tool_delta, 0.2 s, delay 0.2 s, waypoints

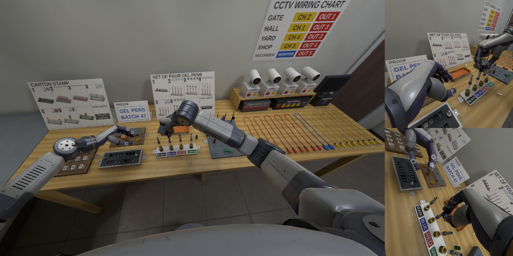R -121 495 401, -8 100 0, -73 -6 68, 6, tips 15 34 124, 24 54 126, 6 56 125, -10 42 59, -21 40 53. L -297 501 371, 72 68 12, -14 30 -94, 24, tips 15 -27 124, 21 -66 126, 4 -66 126, -12 -67 122, -27 -69 109. Base. Head -7 49. Camera 655, 0 75 66, 100 0 0

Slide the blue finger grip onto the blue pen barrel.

R501500505500500500494t501506498i499498498m500497499r500500501l500500500 L500500500499499500501t500500500i500500500m500500500r500500500l500500500 B500500500
